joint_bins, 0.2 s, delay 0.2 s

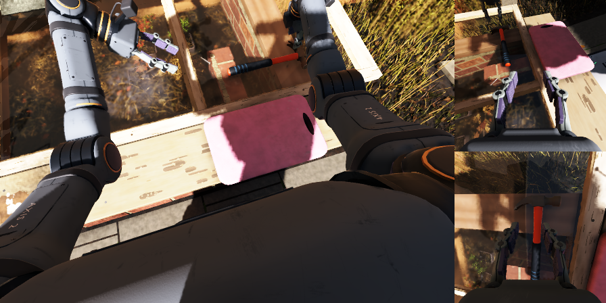R joints 51 19 49 0 -80 -100, 690 -456 529, 30 -28 -91, -95 0 -31, 46. L joints 49 -6 62 51 -108 93, 598 -10 635, -13 -77 -62, -96 27 -13, 51. Torso joints 338. Camera 111 -19 1048, 38 -12 -92, -30 -95 0

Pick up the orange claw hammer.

128 128 129 128 127 128 111 129 128 128 128 127 129 124 124
